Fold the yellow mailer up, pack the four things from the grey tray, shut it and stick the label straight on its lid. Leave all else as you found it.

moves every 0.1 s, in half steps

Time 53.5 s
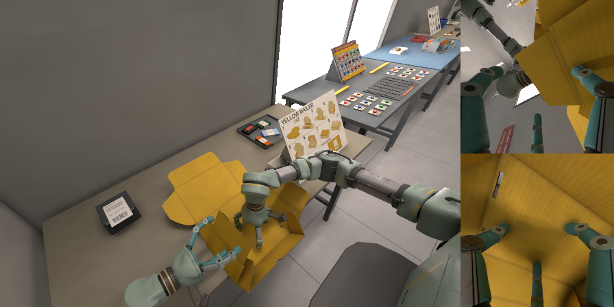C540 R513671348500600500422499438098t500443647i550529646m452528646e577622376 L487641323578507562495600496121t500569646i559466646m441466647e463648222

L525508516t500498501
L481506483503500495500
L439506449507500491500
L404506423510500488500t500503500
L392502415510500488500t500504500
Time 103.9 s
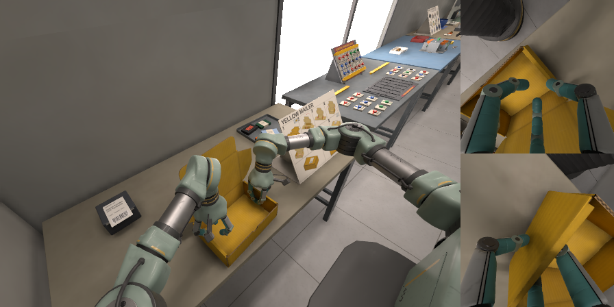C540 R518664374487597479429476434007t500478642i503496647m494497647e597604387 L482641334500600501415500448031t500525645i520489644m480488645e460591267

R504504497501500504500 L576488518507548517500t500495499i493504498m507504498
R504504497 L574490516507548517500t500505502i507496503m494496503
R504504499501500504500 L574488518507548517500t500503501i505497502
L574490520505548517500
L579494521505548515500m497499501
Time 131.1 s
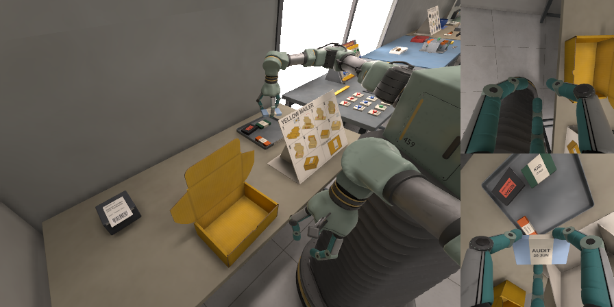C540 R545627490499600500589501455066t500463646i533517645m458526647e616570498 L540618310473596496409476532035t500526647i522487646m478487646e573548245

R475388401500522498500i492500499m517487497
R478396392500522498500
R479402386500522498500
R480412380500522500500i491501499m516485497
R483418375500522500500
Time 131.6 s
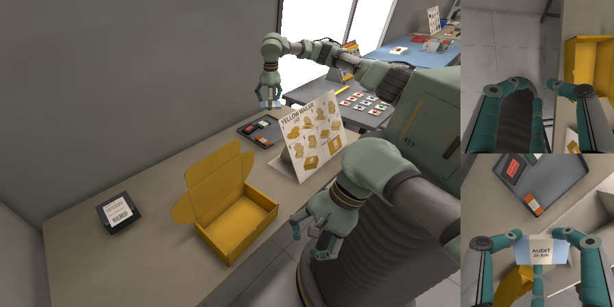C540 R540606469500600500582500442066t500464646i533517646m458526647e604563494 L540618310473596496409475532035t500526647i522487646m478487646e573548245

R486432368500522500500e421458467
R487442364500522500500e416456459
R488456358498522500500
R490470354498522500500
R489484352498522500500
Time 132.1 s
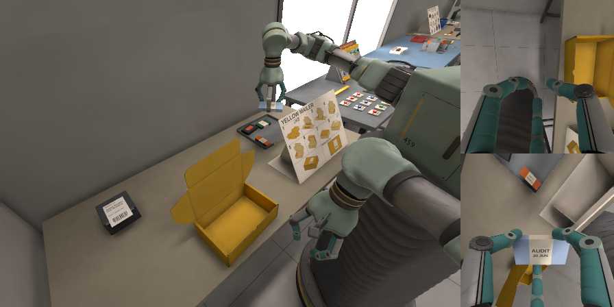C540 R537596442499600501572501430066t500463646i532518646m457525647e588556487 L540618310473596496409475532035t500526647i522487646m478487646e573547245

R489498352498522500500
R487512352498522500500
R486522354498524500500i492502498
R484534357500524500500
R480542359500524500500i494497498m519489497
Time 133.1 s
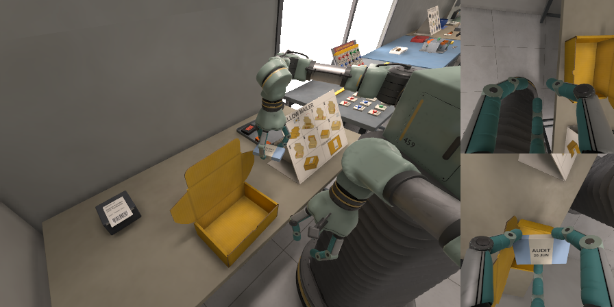C540 R528611387500600501547500412066t500464646i533516645m458526647e551564451 L540618309473596496409475532035t500526647i522487646m478487646e573547245

R453580386498522500500
R446582394500522500500
R440584398500522502500i491501498m516486496
R431584404500522502500
R424582409498522502500
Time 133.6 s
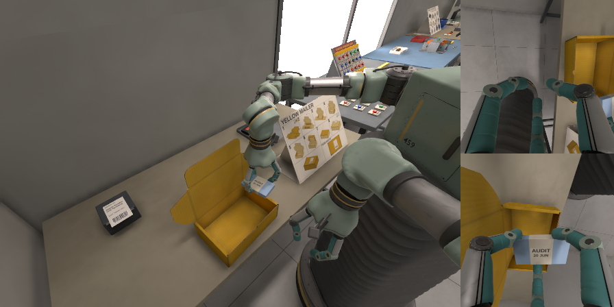C540 R516628365501600501533500406066t500464646i532517645m457526647e543575430 L540618309473596496409475532035t500526647i522487646m478487646e573547245

R411578418498518502500
R405574427498514502500
R403572439500508502500
R411574454
R434584470
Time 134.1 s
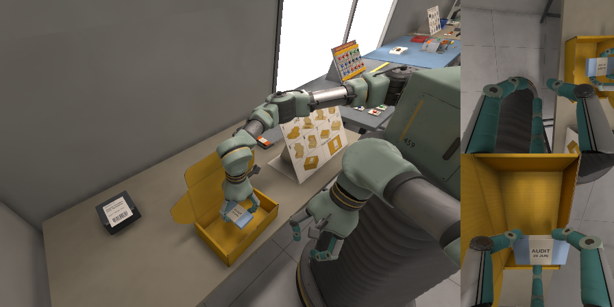C540 R498643350501600501524500403066t500464646i532517645m457525647e541583406 L540618309473596496409475532035t500526647i522487646m478487646e573547245

R459598487
R481610497
R494612503
R501596504
R503572504t500507498i495501499m513489498
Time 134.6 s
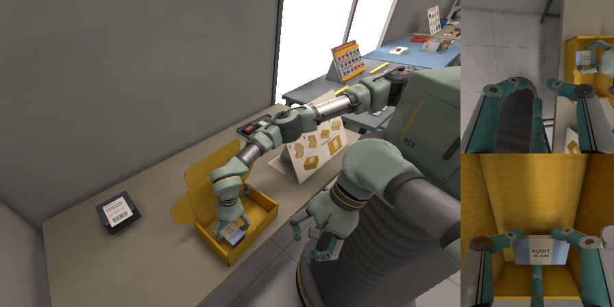C540 R492665348501600501524500403066t500464646i532517645m457525647e544594395 L540618309473596496409475532035t500526647i522487646m478487646e573547245

R502542502t500502500i498500500m504496500
Rt500499500i501500500m499500500
R504504501t500498500i502501500m498501500
Rt500497500i503502500m498501500
Rt500496500i504503500m497502500
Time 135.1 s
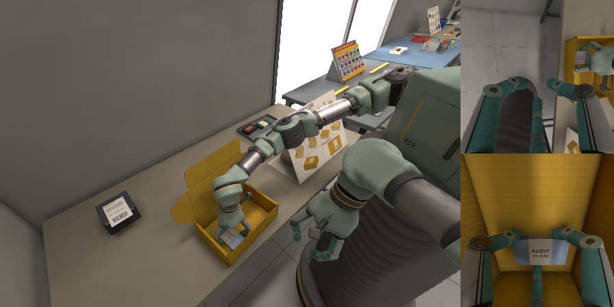C540 R492670348500600500524500403070t500461646i533517645m454526647e545597393 L541618309473596496409475532035t500526647i522487646m478487646e573547245

Rt500484500i513509501m489506500
Rt500484500i514509501m486508499
Ri511508501m486508499
Rt500495500i506505500m493504499
Ri505504500m502499500
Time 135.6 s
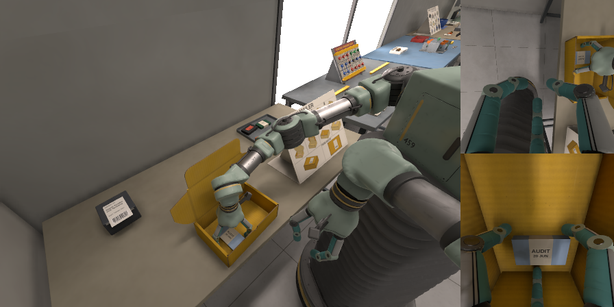C540 R492670348500600500524500403103t500444646i546527646m440534646e545597393 L540618309473596496409475532035t500526647i522487646m478487646e573547245

Ri505503500m505497500
hold
Rm505497500
Rm505497500
Rm506497500
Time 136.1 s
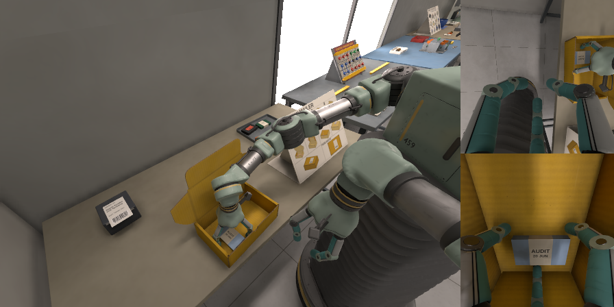C540 R492670348500600500524500403101t500444647i550529646m447531646e545597393 L540618309473596496409475532035t500526647i522487646m478487646e573547245

hold
hold
Ri500500501
R505498507i499500500
hold
Ri498499500
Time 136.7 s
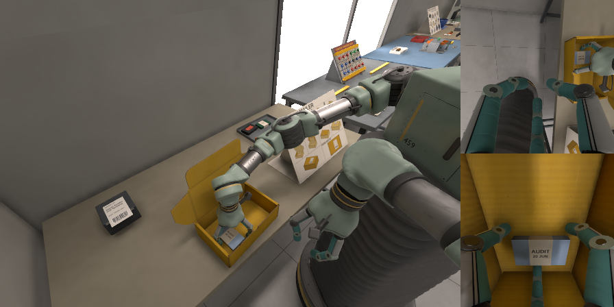C540 R492670348500600500524500403098t500444647i550530647m451529646e545597393 L540618309473596496409475532035t500526647i522487646m478487646e573547245

R503498506
hold
Ri499498500
hold
Ri498498500
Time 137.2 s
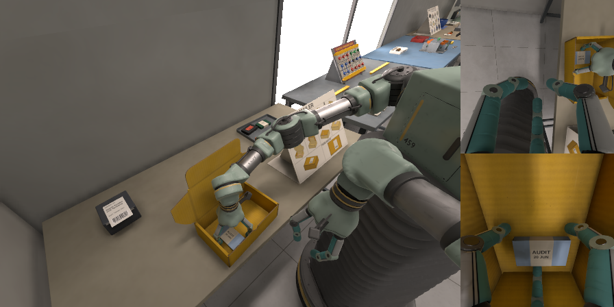C540 R492670348500600500524500403098t500444647i550529646m451529646e545597394 L540618309473596496409475532035t500526647i522487646m478487646e573547245

Ri498498500
R505484503
R504444501i498498501m500499501
R505400503i500499500
R511370504500498500500i501501500
R524364508500496500500i499500500m501500500
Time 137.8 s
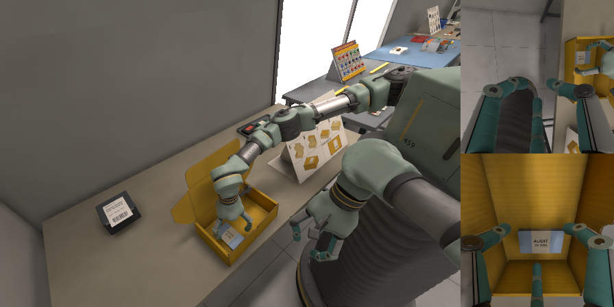C540 R492662349500600500524501403096t500444647i548527647m451528647e543591398 L540618309473596496409475532035t500526647i522487646m478487646e573547245

R547372512500490500500t500504500i494497500m506497500
R570384521500484500500t500500501i499500500m500501500
R588396532500478498500t500505500i494497500m505497500e496454588
R597404547500476498500t500500499i502501500m499500500
R595408561500474498500t500500499
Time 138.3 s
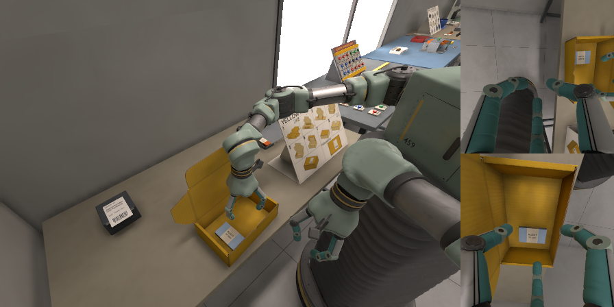C540 R505636353499600500534501406088t500447647i544526647m455526647e541579414 L540618309473596496409475532035t500526647i522487646m478487646e573547245

R591410574500474498500
R583412585500474498500
R576416593500474498500
R569418600500474498500
R565422607500474498500
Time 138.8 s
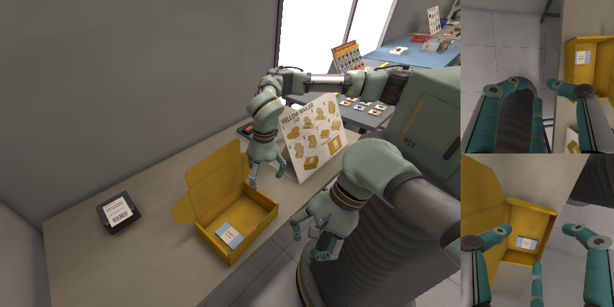C540 R521619369499600500551500414092t500446646i547527647m453527647e544569435 L540618309473596496409475532035t500526647i522487646m478487646e573547245

R559424612500474500500
R554428617502474500500
R549432622502474500500
R541438625502474498500
R536444630500474498500
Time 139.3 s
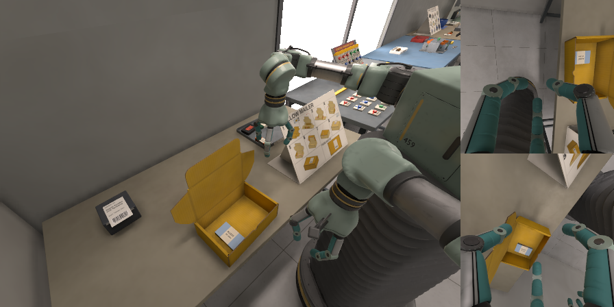C540 R531605393499600500565501424092t500446646i547527647m453527647e556559458 L540618309473596496409475532035t500526647i522487646m478487646e573547245

R530448633500474498500
R527454635500474500500
R521460636502474500500
R517470639502474500500
R511476640502474500500
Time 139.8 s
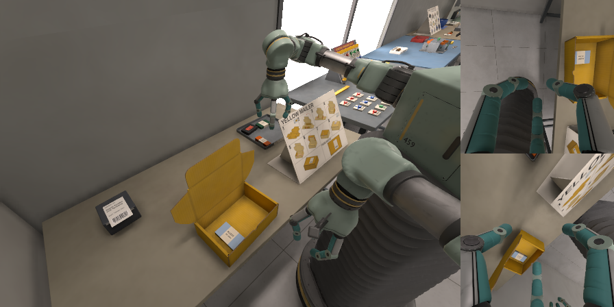C540 R535597420500600500578500437092t500446646i547527647m453527647e574554477 L540618309473596496409475532035t500526647i522487646m478487646e573547245

R508486643502474500500
R506492643502472500500
R503502641502472500500
R501512640500472500500
R499522640502474500500
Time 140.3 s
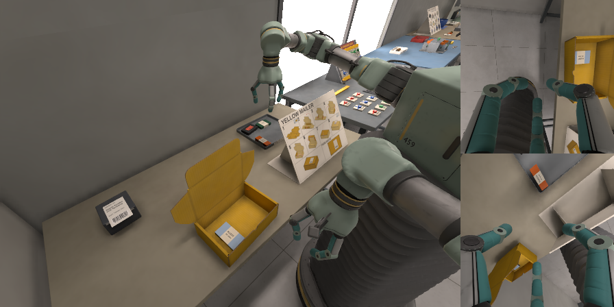C540 R536596449500600499588500452092t500446646i547527647m453527647e591556488 L540618310473596496409475532035t500526647i522487646m478487646e573547245

R497530638502474500500
R496538636502474502500
R498546632502474502500
R501556630502474502500
R503566625502472500500
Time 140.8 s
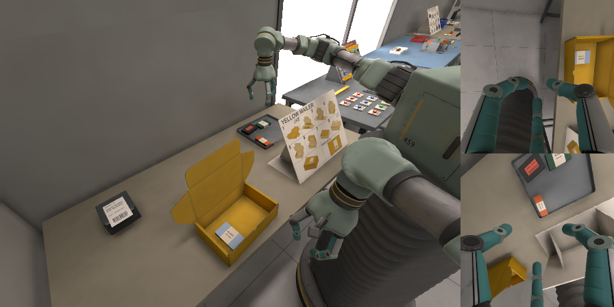C540 R534604476500600500595500469092t500446646i547527647m453527647e601561493 L540618310473596496409475532035t500526647i522487646m478487646e573547245

R504572623502472500500
R506576619500472500500
R509582614502474502500
R514586609500474502500
R519592604502474502500
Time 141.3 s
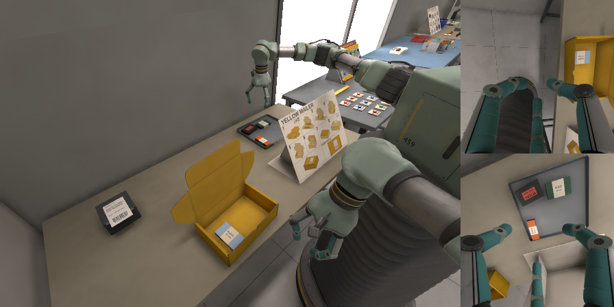C540 R535619498500600499599499485092t500446646i547527647m453527647e605566495 L540618310473596496409475532035t500526647i522487646m478487646e573547245

R525596601502474502500
R526600597502474502500
R528602595502474502500
R528602593500474502500
R526592585502476502500
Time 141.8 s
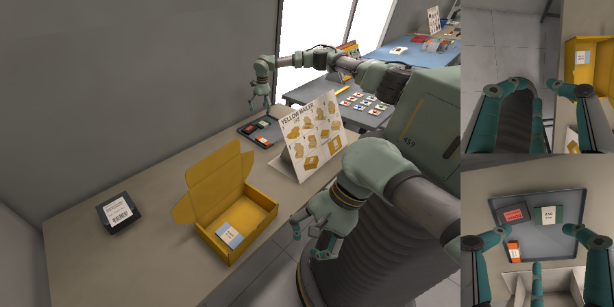C540 R539641520500600499600500505092t500446646i547527647m453527647e604570495 L540618310473596496409475532035t500526647i522487646m478487646e573548245

R520562559
hold
R506506509
hold
R504496497500500500500
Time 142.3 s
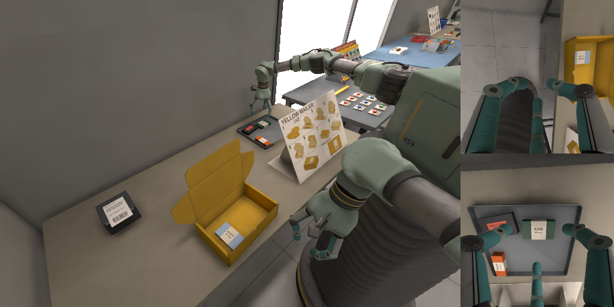C540 R541650528500600500599500512092t500446646i547527647m453527647e602572494 L540618310473596496409475532035t500526647i522487646m478487646e573548244

R502496498
R502496498
hold
hold
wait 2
R503494493
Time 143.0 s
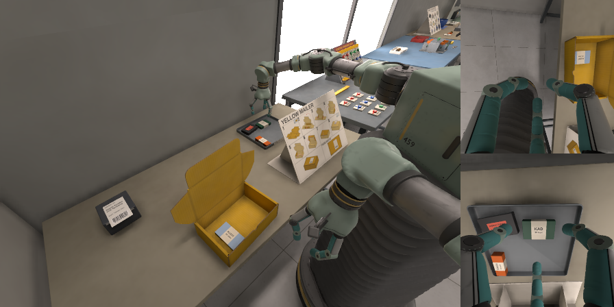C540 R541650528500600500599500512092t500446646i547527647m453527647e601572494 L540618310473596496409475532035t500526647i522487646m478487646e573548245

R503494491
hold
hold
hold
R506536497t500498501i501501500m499501500
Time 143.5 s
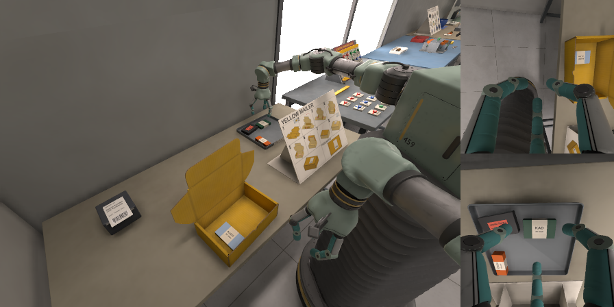C540 R541649527500600500599500512092t500446646i547527647m453527647e602572494 L540618310473596496409475532035t500526647i522487646m478487646e573548245

R508574497i502501500m498502500
R508598499
R506596499e456536481
R504578499
R504558497
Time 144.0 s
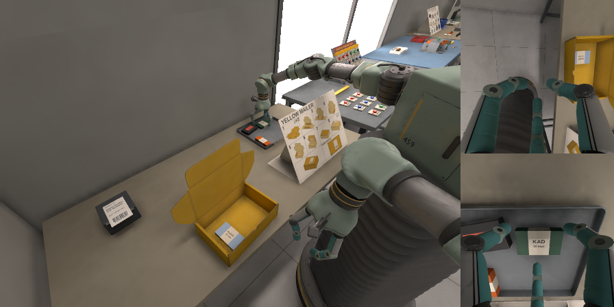C540 R542667527500600500599500512096t500444647i548528647m451528647e596578491 L540618310473596496409476532035t500526647i522487646m478487646e573548245

R504534497
hold
hold
Rt500504500i496498500m503498500
Rt500505500m504498500
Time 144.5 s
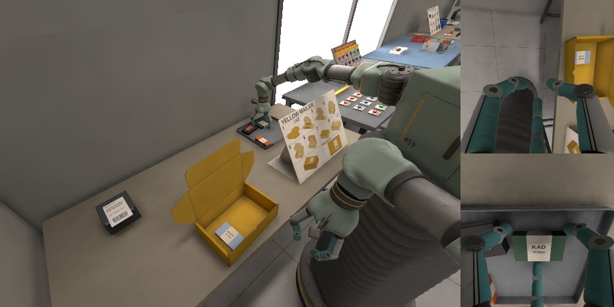C540 R542670527500600500599500512095t500446647i548527647m452528647e594580490 L541618309473596496409475532035t500526647i522487646m478487646e573547245

Rm504498500
Rt500503499i495498500m505498500
Ri495498500m505498500
Rt500504499m505497500
Rt500505500i495498500
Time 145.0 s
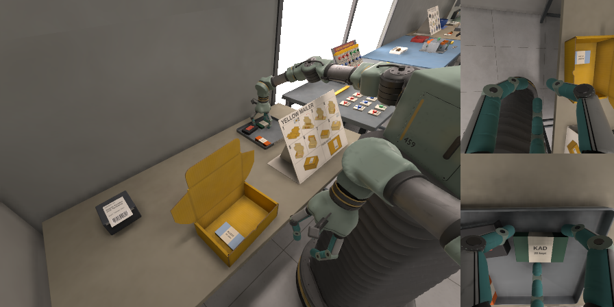C540 R542670527500600500599500512087t500451646i545526646m454526646e594580490 L541618309473596496409475532035t500526647i522487646m478487646e573547245

Ri495497501m505497501
Rt500505501m505497501
Rt500505500i495497500
Rt500505500
Rt500505500i496498500m505498500
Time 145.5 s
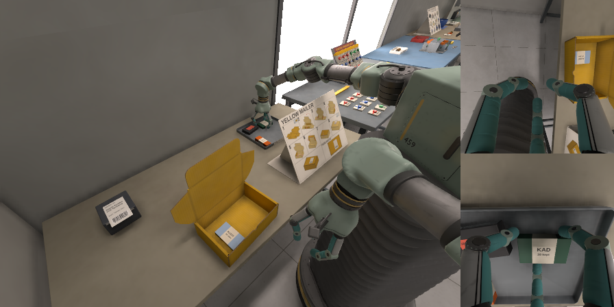C540 R542670527500600500599500512077t500458647i541523646m456525646e594580490 L541618309473596496409475532035t500526647i522487646m478487646e573548245

Rt500505500i496498500
Rt500505500i496498500
Rt500505500m504497500
Rt500505500i496498500m504497500
Rt500505500i496498500m504497500
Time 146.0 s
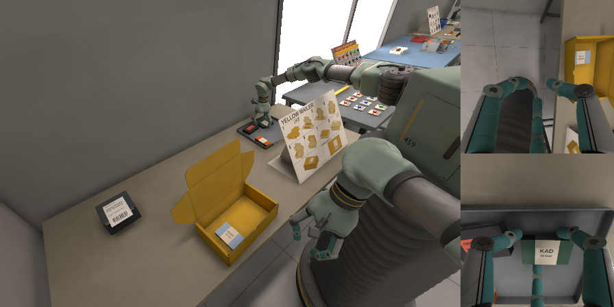C540 R542670527500600500599500512069t500464647i538522646m458525646e594580490 L541618309473596496409475532035t500526647i522487646m478487646e573547245

Rt500500499m500500501
Rt500499500i496497501
hold
Ri496497500
Ri496497500
Ri495497500
Ri496498500
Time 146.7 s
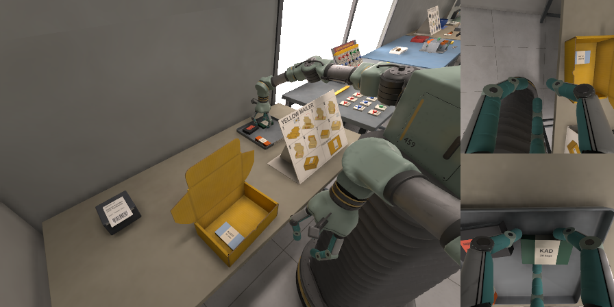C540 R542670527500600500599500512067t500463647i533519647m458524647e594580490 L541618309473596496409475532035t500526647i522487646m478487646e573547245

Ri495498500
Ri495498500
Rt500502500i498499500m503499500
Rt500507498i493496498m508496499
Rt500511497i488493496m514492498
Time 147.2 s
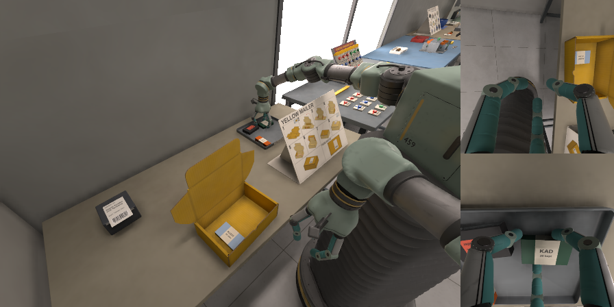C540 R542670527500600500599500512063t500464647i531517646m458524646e594580490 L541618309473596496409475532035t500526647i522487646m478487646e573547245

Rt500511496i486492495m516491497
Ri489495497
Rt500507499i488497497m516491498
hold
Ri488498497
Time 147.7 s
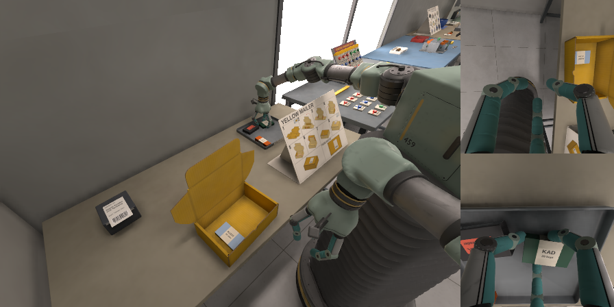C540 R542670527500600499599500512054t500471645i526513645m460523646e594580490 L541618309473596496409475532035t500526647i522487646m478487646e573547245

Rt500506498
hold
Ri488498496
R502484498i487498496
R502456498
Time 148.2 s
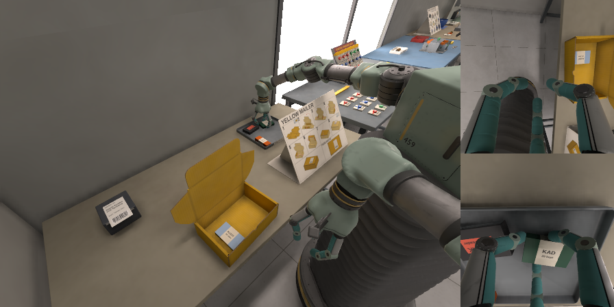C540 R542670527500600500599500512053t500472645i526515645m460521646e594580490 L540618310473596496409475532035t500526647i522487646m478487646e573548245

R502420498i487498496m518491496
R502384498m518493496
R502366488500498500500m518494496
R499362472500492500500m517495497
R496370450500484500500t500504499
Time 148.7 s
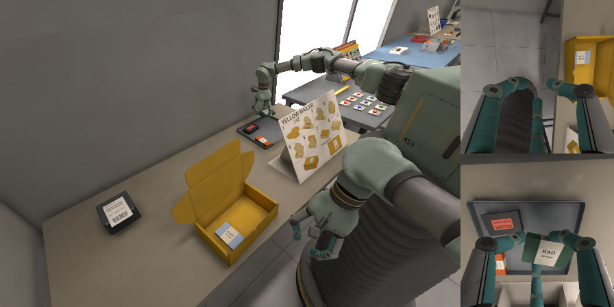C540 R542648525499600500599501515053t500472645i526515645m460521646e603572494 L541617309473596496409475532035t500526647i522487646m478487646e573547244

R492382426500478500500
R488392407500472500500m518495497
R488398394500468500500
R487402389500466500500m518496497
R487402387500464498500t500503499i486498496
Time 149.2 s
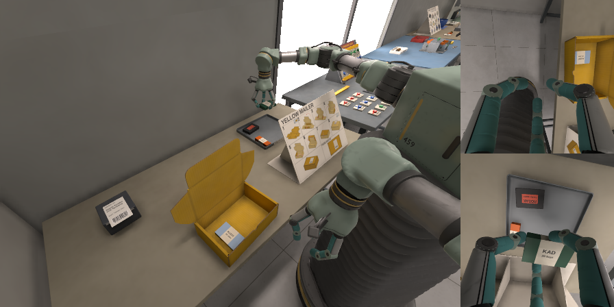C540 R539627506499600500594501534053t500472645i526515646m460522646e610568496 L540618310473596496409476532035t500526647i522487646m478487646e573548245

R487404387500464498500
R487402387500464498500
R489406384500466500500
R490410382500466500500
R494416377500466500500
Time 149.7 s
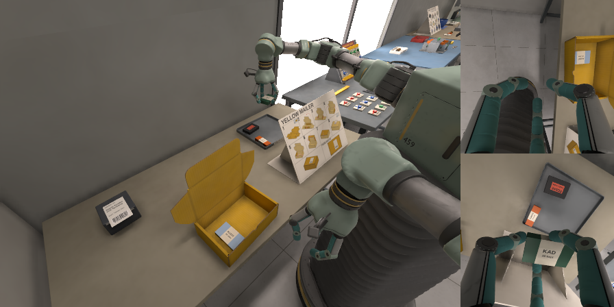C540 R536609483499600500583500556053t500472645i526515646m461522646e606564495 L540618310473596496409476532035t500526647i522487646m478487646e573548245

R497424371500464498500i485498495m518495496e454458481
R498428368500464500500t500502499
R502434366500464498500m518496496
R502438366500464500500t500502500
R505444363498466498500
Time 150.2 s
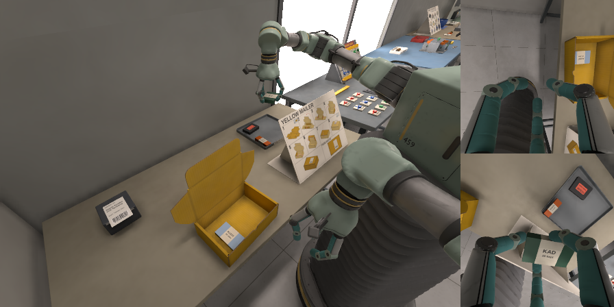C540 R536596457500600501567500575053t500472645i526515646m461522646e597556491 L540618310473596496409475532035t500526647i522487646m478487646e573547245

R505452361498464500500
R507462359498466500500
R508476355500464500500
R508486353500464500500
R508498353500464500500
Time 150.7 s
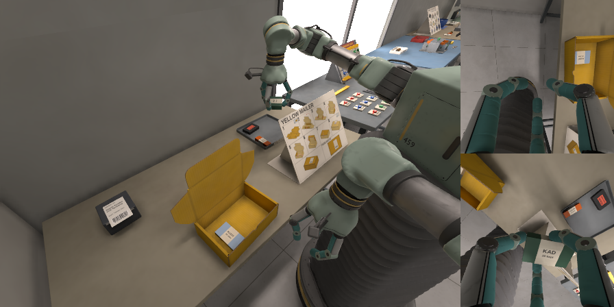C540 R537591432500600500549500587053t500472646i526515646m461522646e583549482 L540618310473596496409475532035t500526647i522487646m478487646e573547245

R506510355498464500500
R504522357498466498500t499501499m518497496
R503536360498466498500
R500546364500466500500
R496558367500464500500i485498496
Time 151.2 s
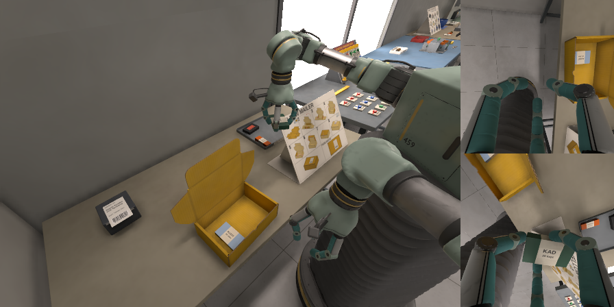C540 R537597401500600500524499597053t500472645i526515646m461523646e565548467 L540618309473596496409475532035t500526647i522487646m478487646e573547245

R489566374498464500500
R484576379498464500500
R475582387498464500500i484498495m518496496
R470588392500464500500
R461592399500464500500
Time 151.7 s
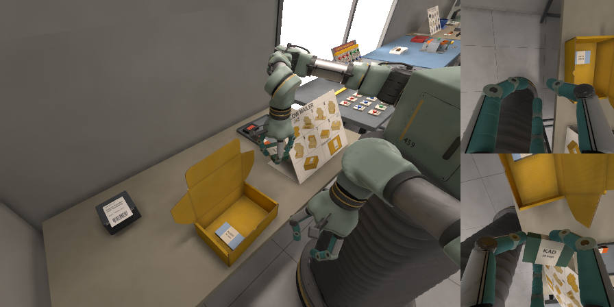C540 R532613378501600500499500600053t500472645i527515646m462523646e551555448 L540618309473596496409475532035t500526647i522487646m478487646e573547245

R454596404500466500500i485498495
R443596414498466502500
R434596422498466502500
R422594434498464502500i484498495
R410590446500464502500
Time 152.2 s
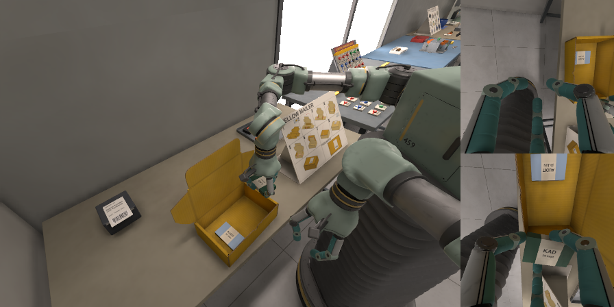C540 R519633361501600500475500597053t500472645i527515646m462523646e543566429 L540618309473596496409475532035t500526647i522487646m478487646e573547245

R404586461500466502500
R405582475500470502500m517496497
R423586489498476502500
R451596498t500501500
R478606504
